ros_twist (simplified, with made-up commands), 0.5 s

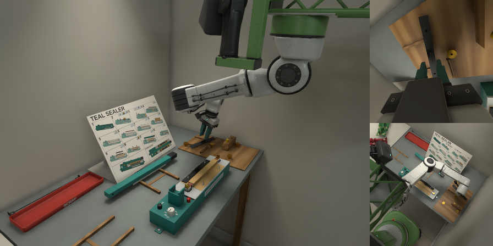R 747 -314 68, 23 0 -97, -95 21 -23, 26. Base. Camera 208 762 617, 49 -79 -37, -84 -54 3

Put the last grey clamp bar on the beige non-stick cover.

twist: {linear: {x: 0.011, y: -0.015, z: -0.063}, angular: {x: 0.01, y: -0.03, z: 0.00}}
gripper: {position: 0.000}
cmd_vel: {linear: {x: 0.000, y: 0.000}, angular: {z: 0.000}}
